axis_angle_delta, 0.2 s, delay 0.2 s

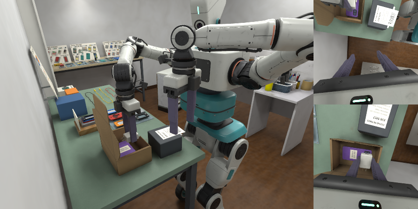R 506 40 113, -1 0 -100, 0 100 0, 39. L 407 236 226, 0 0 -100, -96 -28 -1, 84. Base. Camera 740 620 519, -48 -78 -41, -84 54 -4

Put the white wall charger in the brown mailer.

right position: 0.4 0.0 -0.4; rotation: -0.20 -0.77 -0.61 0.7; gripper: 2.9
left position: 0.0 0.0 0.0
base: 0.0 0.0 0.0
